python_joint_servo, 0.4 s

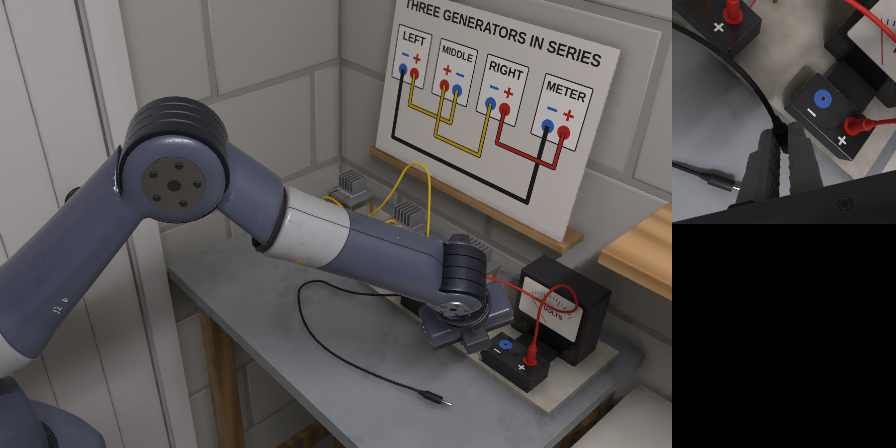R joints 63 55 62 34 48 67, 432 -531 91, 52 -11 -85, 40 -85 35, 10. Torso joints 526. Camera -298 -570 760, 79 26 -56, 32 -95 0
arm.servo_j([1.102, 0.953, 1.077, 0.593, 0.831, 1.176])
arm.gripper.move(0.010)
torso.move(0.526)

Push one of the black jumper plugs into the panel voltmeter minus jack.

arm.servo_j([1.191, 1.021, 1.129, 1.208, 0.810, 1.097])
arm.gripper.move(0.000)
